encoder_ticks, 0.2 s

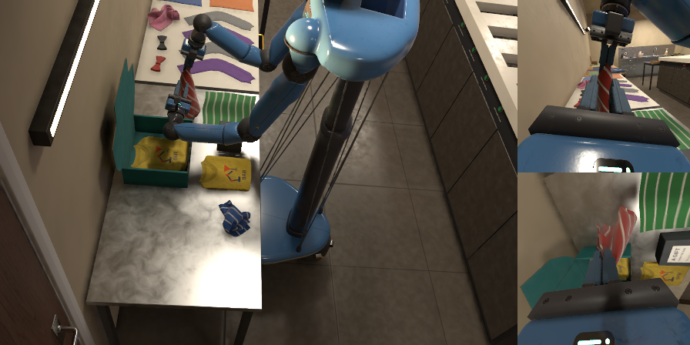R joints -14 19 106 6 -110 -86, 550 -73 282, 22 15 -96, -95 -20 -25, 6. L joints 4 14 64 102 -88 62, 536 27 272, 15 -97 20, -95 -20 -25, 24. Torso joints 813. Base. Camera 53 1448 1653, 4 -62 -79, -96 -23 13
1883,2265,3252,2112,793,1074,6,2090,2203,2773,3214,1050,2753,24,813,0,0,2048

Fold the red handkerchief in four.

1883,2265,3252,2112,793,1074,3,2090,2203,2773,3214,1050,2753,24,813,0,0,2048
